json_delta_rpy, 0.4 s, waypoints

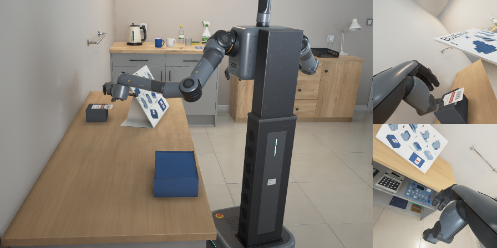R 516 -110 997, 1 1 -100, 54 84 2, 57, tips 17 10 124, 27 84 124, 6 84 124, -16 83 121. L 358 692 974, 67 9 -74, -73 -9 -67, 29, tips 17 -24 124, 26 -69 125, 6 -69 124, -15 -70 121. Base. Camera -1596 999 1519, 88 -33 -34, -34 -94 3

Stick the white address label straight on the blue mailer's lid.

{"right": {"position": {"x": 0.0, "y": 0.2, "z": -0.1}, "thumb": {"thumb_x": -0.1, "thumb_y": -0.1, "thumb_z": 0.0}, "index": {"index_x": -0.1, "index_y": 0.1, "index_z": 0.0}, "middle": {"middle_x": 0.0, "middle_y": 0.1, "middle_z": 0.0}, "ring": {"ring_x": 0.1, "ring_y": 0.2, "ring_z": 0.0}}, "left": {"position": {"x": 44.8, "y": -16.4, "z": -80.5}, "rotation": {"roll": 1.7, "pitch": -14.0, "yaw": -1.1}, "thumb": {"thumb_x": 0.1, "thumb_y": 0.3, "thumb_z": 0.0}, "index": {"index_x": -0.1, "index_y": 0.4, "index_z": 0.1}, "middle": {"middle_x": 0.0, "middle_y": -0.2, "middle_z": 0.1}, "ring": {"ring_x": -0.4, "ring_y": 0.1, "ring_z": 0.0}}, "base": {"forward": 0.1, "left": 0.0, "turn_left": 0.0}}
